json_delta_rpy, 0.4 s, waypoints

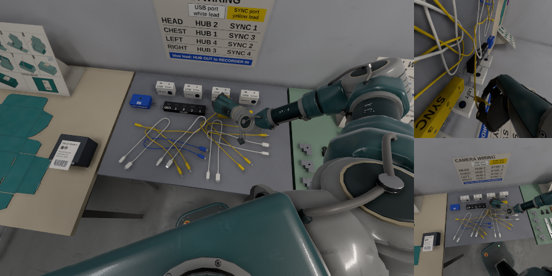R 545 -242 84, 79 -38 -47, 43 90 0, 1, tips 18 35 106, 19 56 108, 6 45 63, -10 43 56, -22 42 50. Base. Head -18 65. Camera 110 -24 741, 39 -13 -91, -31 -95 0

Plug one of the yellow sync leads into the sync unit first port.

{"arm": {"position": {"x": 0.5, "y": -0.2, "z": -3.9}, "rotation": {"roll": 0.1, "pitch": 0.0, "yaw": 0.0}, "thumb": {"thumb_x": 1.3, "thumb_y": 8.4, "thumb_z": -4.3}, "index": {"index_x": 1.2, "index_y": -8.2, "index_z": -5.2}, "middle": {"middle_x": 0.0, "middle_y": -0.4, "middle_z": -0.5}, "ring": {"ring_x": -0.5, "ring_y": -0.4, "ring_z": 0.3}, "little": {"little_x": 0.5, "little_y": -0.3, "little_z": 0.3}}, "base": {"forward": -0.1, "left": 0.1, "turn_left": 0.0}}
